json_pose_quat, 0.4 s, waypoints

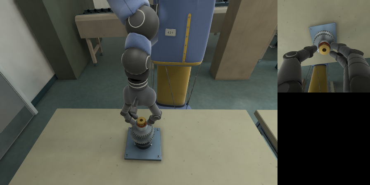R 789 -133 181, -1 0 -100, -10 -99 0, 40, tips 0 -32 176, 15 30 178, -15 31 178. Base. Camera 1139 -41 649, -72 -19 -67, -19 98 -7
{"arm": {"position": [0.789, -0.133, 0.181], "rotation": [0.001, 0.999, -0.050, -0.004], "gripper": 0.040, "thumb": [0.000, -0.032, 0.176], "index": [0.015, 0.030, 0.178], "middle": [-0.015, 0.031, 0.178]}, "base": [0.000, 0.000, 0.000]}

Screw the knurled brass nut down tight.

{"arm": {"position": [0.789, -0.133, 0.182], "rotation": [-0.001, 0.989, 0.149, -0.003], "gripper": 0.016, "thumb": [0.000, -0.019, 0.176], "index": [0.015, 0.019, 0.178], "middle": [-0.015, 0.020, 0.178]}}
